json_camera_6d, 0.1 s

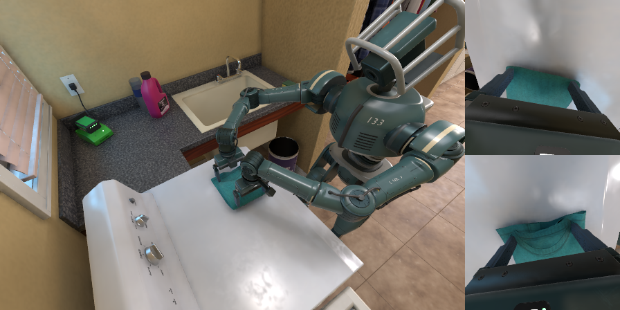R -7 81 943, 9 72 68, 88 -39 29, 110. L 72 159 832, 4 64 76, -87 40 -29, 110. Base. Camera 1686, -8 -70 -71
{"right": {"position": [-0.007, 0.081, 0.943], "rotation": [-0.476, -0.573, 0.668, 0.875, -0.386, 0.293], "gripper": 0.110}, "left": {"position": [0.072, 0.159, 0.832], "rotation": [0.493, 0.650, -0.578, -0.869, 0.402, -0.289], "gripper": 0.110}, "base": [0.000, 0.000, 0.000]}

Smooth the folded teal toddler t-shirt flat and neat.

{"right": {"position": [-0.007, 0.083, 0.946], "rotation": [-0.475, -0.575, 0.666, 0.876, -0.385, 0.291], "gripper": 0.110}, "left": {"position": [0.079, 0.160, 0.838], "rotation": [0.493, 0.650, -0.579, -0.869, 0.403, -0.288], "gripper": 0.110}, "base": [0.000, 0.000, 0.000]}
